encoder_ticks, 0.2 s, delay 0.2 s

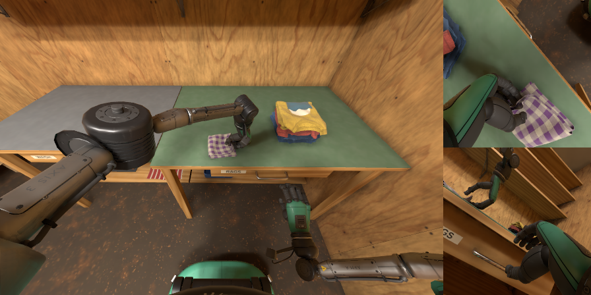R joints 48 57 -118 106 -74 -95 136, 390 -233 755, 88 0 -48, 48 -1 88, 47, tips 15 16 124, 21 78 125, 4 78 125, -13 78 121, -27 80 109. L joints 89 -4 -101 51 76 -69 -32, 586 -40 828, 24 60 -76, -14 80 59, 24, tips 15 -27 124, 21 -66 125, 4 -66 125, -13 -66 122, -27 -68 110. Torso joints 243. Base. Head 0 40. Camera 139 0 1294, 68 0 -74, 0 -100 0
2589,2697,702,3251,1210,963,3600,47,15,16,124,21,78,125,4,78,125,-13,78,121,-27,80,109,3064,2002,901,2624,2912,1268,1679,24,15,-27,124,21,-66,125,4,-66,125,-13,-66,122,-27,-68,110,243,0,0,2048,2048,2505

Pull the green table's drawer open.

2589,2697,702,3251,1210,963,3600,46,15,16,124,21,77,125,4,78,125,-13,78,121,-27,79,109,3060,2026,921,2643,2927,1285,1671,24,15,-28,124,21,-66,125,4,-67,125,-13,-66,121,-27,-69,109,243,0,0,2048,2049,2505
